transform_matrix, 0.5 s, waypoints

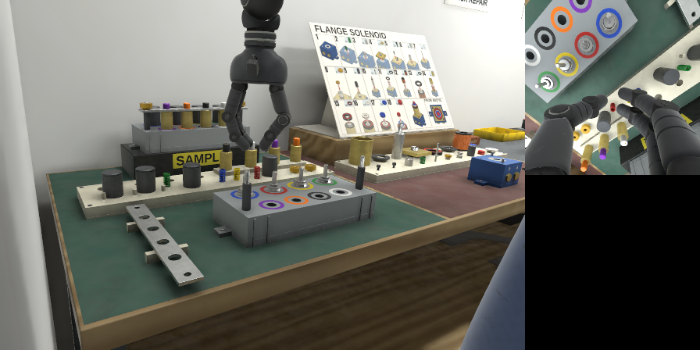R 699 1 120, 0 1 -100, 69 73 1, 16, tips 0 -20 177, 15 18 178, -15 18 178. Base. Camera 55 386 268, 81 -51 -28, -52 -85 4
matrix: -0.728 0.685 0.004 0.699 0.685 0.728 0.009 0.001 0.003 0.009 -1.000 0.120; gripper: 0.016; thumb: 0.000 -0.020 0.177; index: 0.015 0.018 0.178; middle: -0.015 0.018 0.178
base: 0.000 0.000 0.000

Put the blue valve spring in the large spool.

matrix: -0.508 0.861 0.002 0.747 0.861 0.508 -0.005 0.046 -0.005 -0.001 -1.000 0.082
base: 0.001 0.000 0.000
